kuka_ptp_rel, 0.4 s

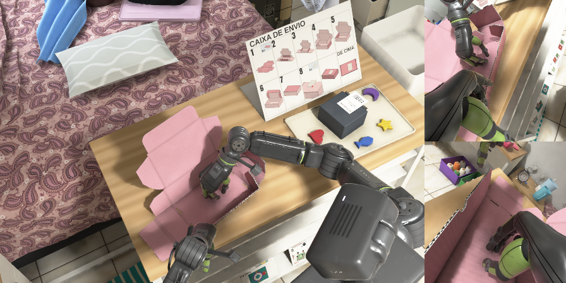R joints 61 18 -56 75 83 -76 -46, 515 -4 17, 0 1 -100, 0 100 1, 13, tips 16 19 124, 22 45 123, 6 49 123, -10 40 64, -21 39 58. L joints 54 57 -51 135 69 -76 21, 363 140 82, -4 3 -100, -67 74 5, 72, tips 15 13 123, 15 -105 124, 6 -44 74, -10 -40 66, -22 -39 59. Torso joints 334. Base. Camera -99 410 1347, 48 -33 -81, -62 -78 -5

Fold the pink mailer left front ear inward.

R: PTP_REL {A1 -0.01, A2 0.04, A3 -0.01, A4 0.07, A5 -0.01, A6 0.00, A7 0.03}
R: GRIP(0.0)
R: SET_thumb({thumb_x 0.0, thumb_y 2.1, thumb_z -1.0})
R: SET_index({index_x 0.0, index_y -0.9, index_z -0.5})
R: SET_middle({middle_x 0.2, middle_y -2.5, middle_z -0.1})
R: SET_ring({ring_x 0.1, ring_y -0.1, ring_z -3.1})
R: SET_little({little_x 0.1, little_y 0.1, little_z -1.6})
L: PTP_REL {A1 -0.11, A2 0.13, A3 0.03, A4 -0.07, A5 0.02, A6 0.16, A7 -0.17}
SET_base({forward 0.0, left -0.1, turn_left -0.05})
